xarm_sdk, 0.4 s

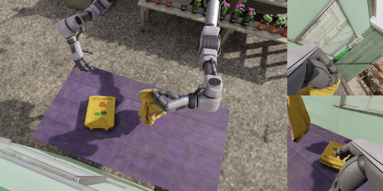R 530 -332 232, -17 47 -87, 94 34 0, 96, tips 15 -12 123, 26 105 124, 5 106 125, -16 106 122, -40 102 103. L 711 112 470, -33 -94 -10, -94 34 0, 0, tips 11 -47 123, 21 -50 126, 5 -52 128, -11 -47 122, -28 -49 110. Base. Camera 1029 165 1138, -39 -13 -91, -33 94 1
right.set_servo_cartesian([530.3, -331.9, 232.3, -179.9, -30.1, 109.8])
right.set_gripper_position(850)
right.move_thumb(15.0, -12.1, 123.0)
right.move_index(25.9, 105.5, 124.4)
right.move_middle(5.0, 106.4, 125.3)
right.move_ring(-16.1, 106.3, 121.7)
right.move_little(-39.7, 102.1, 103.2)
left.set_servo_cartesian([710.7, 111.7, 470.4, -178.9, -84.4, -110.7])
left.set_gripper_position(0)
left.move_thumb(10.9, -47.4, 122.7)
left.move_index(20.7, -50.4, 125.6)
left.move_middle(5.0, -51.6, 127.9)
left.move_ring(-10.7, -46.8, 121.9)
left.move_little(-28.4, -48.9, 109.7)
base.move(0.0, 0.0, 0.0)

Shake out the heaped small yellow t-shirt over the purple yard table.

right.set_servo_cartesian([530.1, -331.9, 232.4, -179.9, -30.1, 109.8])
right.move_thumb(15.0, -12.0, 123.1)
right.move_index(25.9, 105.4, 124.4)
right.move_middle(5.0, 106.3, 125.3)
right.move_ring(-16.1, 106.2, 121.8)
right.move_little(-39.7, 102.0, 103.2)
left.set_servo_cartesian([708.3, 113.4, 468.8, -182.9, -79.1, -102.9])
left.set_gripper_position(5)
left.move_thumb(20.9, -81.7, 101.7)
left.move_index(18.9, -26.5, 113.3)
left.move_middle(5.0, -35.1, 118.4)
left.move_ring(-10.8, -47.6, 121.9)
left.move_little(-28.9, -49.7, 109.7)
